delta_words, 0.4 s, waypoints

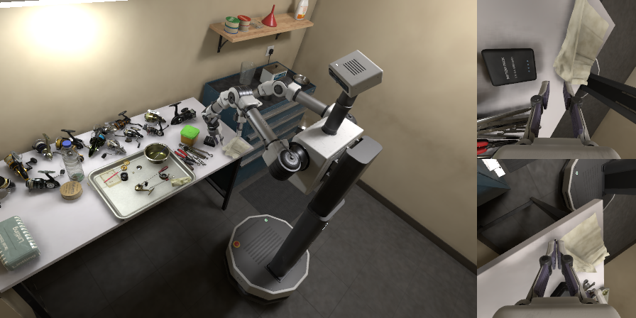R 249 1160 1398, 8 92 -38, 37 -38 -85, 1. L 121 1122 1245, 40 92 3, 88 -38 -28, 25. Camera 1940, 15 70 70, 98 -21 0

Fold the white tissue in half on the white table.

R right 0 close 1 L right 7 down 6 away 5 tipaway 4 ccw 2 tipleft 3
